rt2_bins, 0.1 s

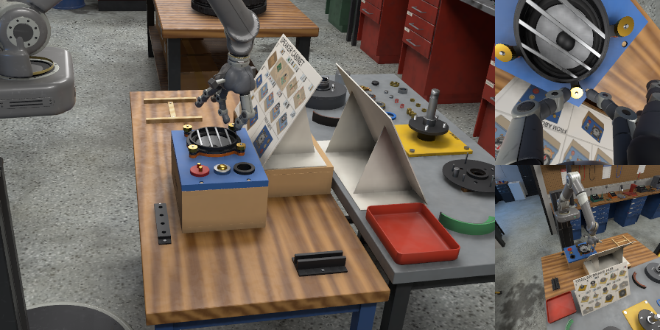R 593 98 987, -3 8 -100, -44 89 8, 27, tips 0 -24 174, 30 120 160, 0 26 178, -30 122 159. Base. Camera 168 -1448 1694, 26 84 -47, 96 -27 5

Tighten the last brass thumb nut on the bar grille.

0 128 128 128 128 128 156 187 128 128 128 128 128 128 128 128 128 128 128 128 128 128 128
